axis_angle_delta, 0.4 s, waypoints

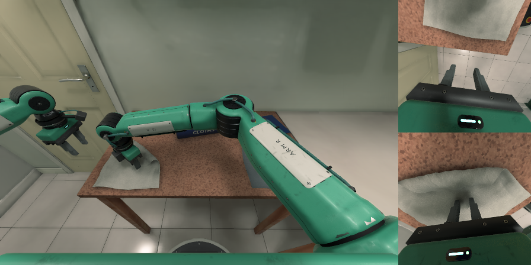R 456 272 14, 0 -1 -100, -60 -80 0, 23. L 481 477 95, 1 0 -100, -100 5 -1, 45. Base. Head 0 43. Camera 137 3 496, 73 0 -68, 0 -100 0

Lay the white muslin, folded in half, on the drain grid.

right position: -0.2 0.2 -0.1; rotation: -0.89 -0.06 -0.46 0.1; gripper: 1.3
left position: 0.0 0.0 0.0
base: 0.0 0.0 0.0
